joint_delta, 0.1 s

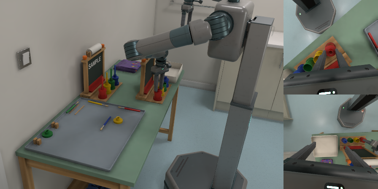R joints 105 75 -91 131 -79 97 -123, 423 -385 1190, 0 0 -100, 0 100 0, 128. L joints 68 18 -107 111 61 -77 80, 430 19 850, 0 0 -100, 33 94 0, 40. Torso joints 850. Base. Camera -208 1606 1671, 38 -80 -46, -89 -46 6

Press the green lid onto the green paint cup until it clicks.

R500500500500500500501500 L527536517545524477520500 B500500500
